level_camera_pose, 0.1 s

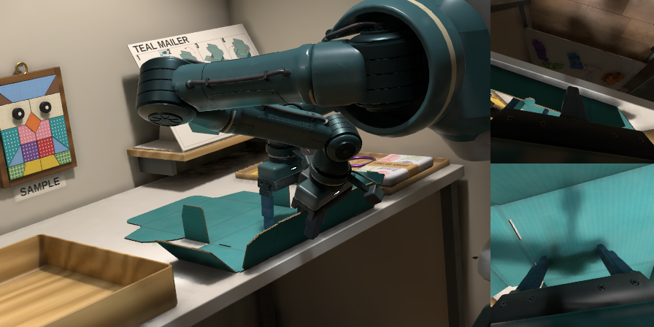R 25 478 1516, -7 99 7, -69 0 -72, 92. L 65 448 1321, -26 87 43, -69 15 -71, 0. Base. Camera 1273, -3 23 97, 99 12 0
R506619629493599507431500428092 L516612580474587543431515429000 B500500500

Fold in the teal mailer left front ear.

R507624629493600506431499427092 L514614576487592537431519430000
